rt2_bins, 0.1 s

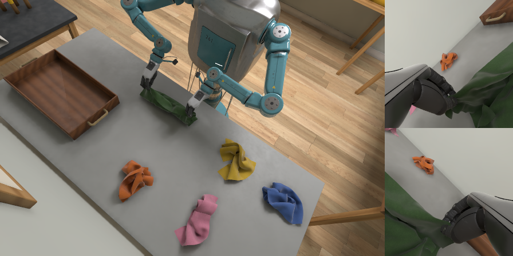R 454 -171 909, 18 0 -98, 98 4 18, 0, tips 16 44 122, 21 57 124, 4 56 124. L 440 93 909, 19 0 -98, -98 0 -19, 0, tips 16 -43 123, 21 -56 125, 4 -53 124. Base. Camera 949 357 1792, -44 -20 -87, -60 79 12

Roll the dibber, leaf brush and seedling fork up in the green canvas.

0 127 128 128 128 128 128 255 128 128 128 128 128 128 128 128 128 126 128 129 128 128 128 255 128 128 128 128 128 128 128 128 128 128 128 128
